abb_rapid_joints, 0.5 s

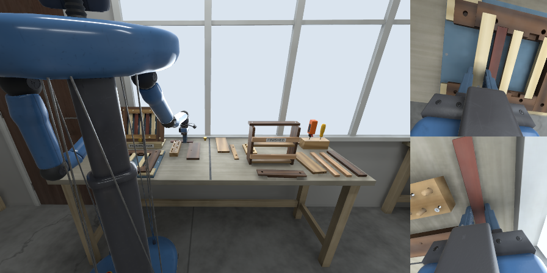R joints 43 33 54 0 -87 -99, 475 -589 13, 0 0 -100, 83 -56 0, 29. L joints -42 -5 117 -3 -94 9, 371 -31 83, 26 -16 -95, -53 -85 0, 27. Torso joints 750. Base. Camera -844 13 648, 79 -48 -38, -52 -85 0
T_ROB_R: MoveAbsJ [43.4,33.1,53.9,0.0,-87.2,-99.5], vmax, fine, tool0;
T_ROB_R: g_MoveTo 28.6;
T_ROB_L: MoveAbsJ [-42.1,-5.2,117.3,-3.0,-94.4,9.4], vmax, fine, tool0;
T_ROB_L: g_MoveTo 26.8;
Set_torso [750.5];
Set_base [0.0,0.0,0.0];

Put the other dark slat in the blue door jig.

T_ROB_R: MoveAbsJ [43.4,32.6,56.4,0.0,-89.1,-99.5], vmax, fine, tool0;
T_ROB_R: g_MoveTo 0.0;
T_ROB_L: MoveAbsJ [-39.6,-6.2,117.6,0.9,-92.3,8.4], vmax, fine, tool0;
T_ROB_L: g_MoveTo 0.0;
